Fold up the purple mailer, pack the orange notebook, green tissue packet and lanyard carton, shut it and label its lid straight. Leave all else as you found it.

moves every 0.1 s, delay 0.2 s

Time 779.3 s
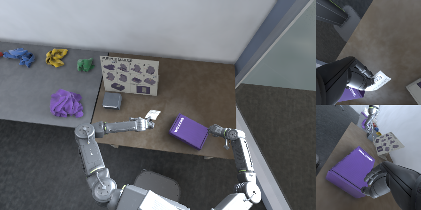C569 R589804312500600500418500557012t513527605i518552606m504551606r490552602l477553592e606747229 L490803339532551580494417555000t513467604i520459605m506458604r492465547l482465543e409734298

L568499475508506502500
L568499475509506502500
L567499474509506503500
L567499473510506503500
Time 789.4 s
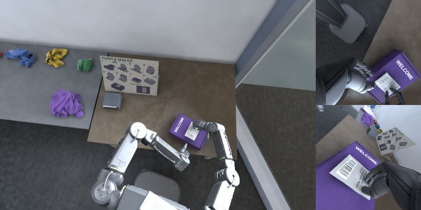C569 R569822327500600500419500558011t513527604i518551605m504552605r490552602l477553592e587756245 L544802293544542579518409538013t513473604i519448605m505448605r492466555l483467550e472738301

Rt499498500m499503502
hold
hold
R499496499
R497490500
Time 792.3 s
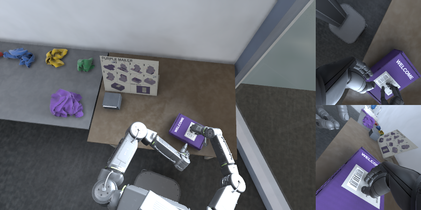C569 R564822319500600500419500558012t513527604i518551605m503552605r490552602l477553592e594757238 L545802293544542579518409538013t513473604i519448605m505448605r492466555l483467550e472738301

R496496494
R493492488
R487491479
R484495473e515498482
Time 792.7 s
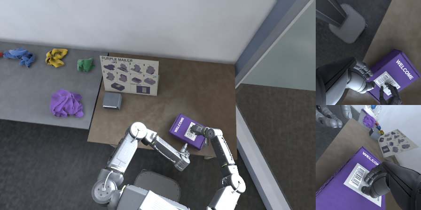C569 R564822318500600500419500558012t513527604i518551605m503552605r490552602l477553592e594757237 L544802293544542579518409538013t513473604i519448605m505448605r492466555l483467550e472738301

R486503476
R491508485
R495509493
R497505498
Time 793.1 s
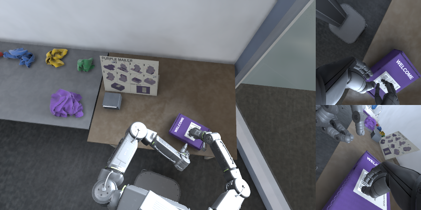C569 R560821312500600500419500558012t513527604i518551605m503552605r490552602l477553592e598757232 L544802293544542579518409538013t513473604i519448605m505448605r492466555l483467550e472738301

R497497500
R495491501
R485490507
R476493512
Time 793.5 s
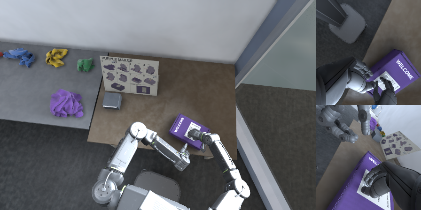C569 R560823311500600500419500558012t513527604i518551605m503552605r490552602l477553592e598757231 L544802293544542579518409538013t513473604i519448605m505448605r492466555l483467550e472738301

R476502512
R483508508
R492509504
R497505500
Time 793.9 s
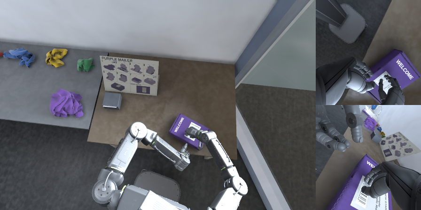C569 R555821314500600500419500558012t513527604i518551605m503552605r490552602l477553592e596758234 L545802293544542579518409538013t513473604i519448605m505448605r492466555l483467550e472738301

R499496499
R499491499
R499490500
hold
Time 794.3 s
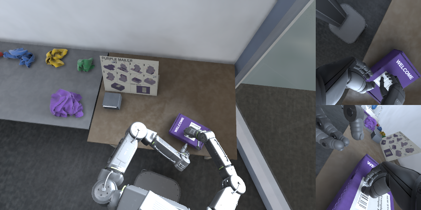C569 R553823315500600500419500558012t513527604i518551605m503552605r490552602l477553592e594758235 L544802293544542579518409538013t513473604i519448605m505448605r492466555l483467550e472738301

R499496499
hold
hold
hold
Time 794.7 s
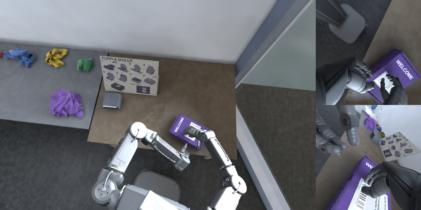C569 R553820315500600500419500558012t513527604i518551605m503552605r490552602l477553592e595758235 L544802293544542579518409538013t513473604i519448605m505448605r492466555l483467550e472738301

R507482500t500496500i500504500m500504500r500504500l500504500 Lt500506500i500494500m500494500
R516466499r500503500 Lt500512500i500489500m500489500
R527455493t500494500i500506500m500506500r500506500l500507500 Lt500515500i500485500m500485500
R534456484t500497500i500503500m500503500r500502500l500503500
R539461474500499500500t500495500i500505500m500505500r500505500l500505500e531477472
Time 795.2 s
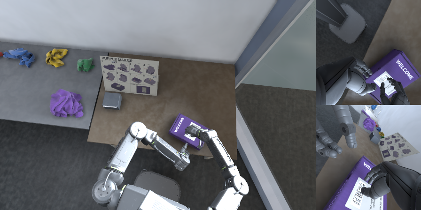C569 R556815315500600500419500558018t513524604i518555605m503555605r490555602l477557592e597756235 L544802293544542579518409538028t513481605i520440605m505440605r492466555l483467550e472738301

R541465468t500497500i500503500m500502500r500502500l500502500e531477467
R542467464t500494500i500505500m500505500r500506500l500505500e530476463
R543469463t500497500i500502500m500502500r500502500l500502500
R543469462t500494500i500505500m500506500r500505500l500506500
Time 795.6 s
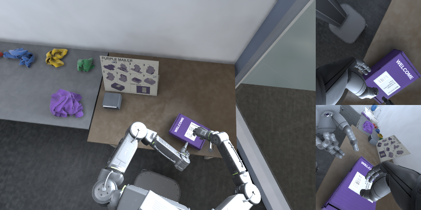C569 R566804309500600501418500558027t513520604i518559605m503559605r490560602l477562592e606749227 L545802293544542579518409538044t513489605i520432605m505432605r492466555l483467550e472738301

R544469462t500498500i500502500m500503500r500502500l500502500
R544469462t500495500i500506500m500506500r500506500l500505500
R542471463t500496500
R530478473
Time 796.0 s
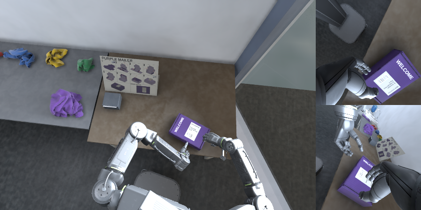C569 R581793296500600501418500558038t512514604i518564605m503565605r490565602l477567592e614742214 L545802293544542579518409538045t513489605i520432605m505432605r492466555l483467550e472738301

Rr500501500
R506494493
hold
hold
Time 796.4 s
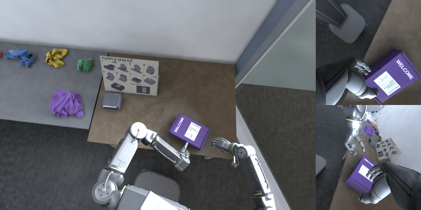C569 R591787288500600501418500558045t512511604i518568605m503568605r490569602l477570592e618736204 L545802293544542579518409538045t513489605i520432605m505432605r492466555l483467550e472738301

hold
hold
hold
L498499499
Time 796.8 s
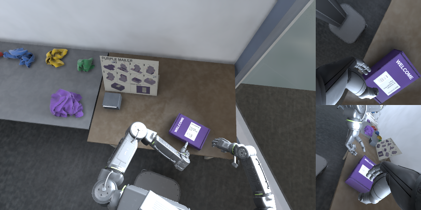C569 R591787288500600500418500557045t512511604i518568605m503568605r490569602l477570592e618736203 L544802293544542579518409538045t513489605i520432605m505432605r492466555l483467550e472738301

R498499500 L498499499
hold
hold
hold
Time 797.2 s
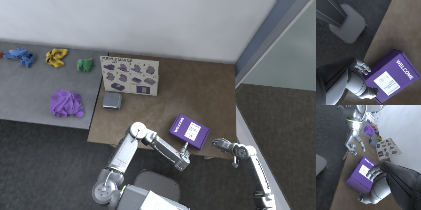C569 R591787288500600500418500557045t512511604i518568605m503568605r490569602l477570592e618736203 L544802293544542579518409538045t513489605i520432605m505432605r492466555l483467550e472738301

hold
hold
hold
hold
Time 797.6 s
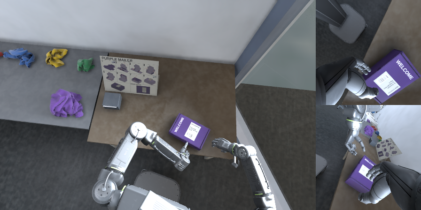C569 R591787288500600500418500557045t512511604i518568605m503568605r490569602l477570592e618736203 L544802293544542579518409538045t513489605i520432605m505432605r492466555l483467550e472738301

done
